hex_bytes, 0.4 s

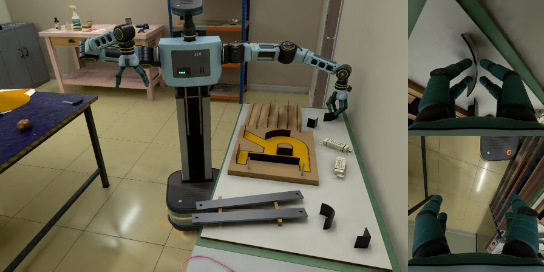R -338 467 1300, 0 100 0, 100 0 6, 112, tips 19 -66 131, 19 66 131, -19 66 131, -19 -66 131. L 691 731 1485, 0 100 0, 51 0 -86, 13, tips 18 14 131, 19 -15 131, -19 -14 131, -19 15 131. Base. Camera 794, -2 50 86, 100 3 0

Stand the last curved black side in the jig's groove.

8008008008008008000008008008008008008008008008008008008007FF801809800800800FFF80079F8018008588008008698018007A9800800800800
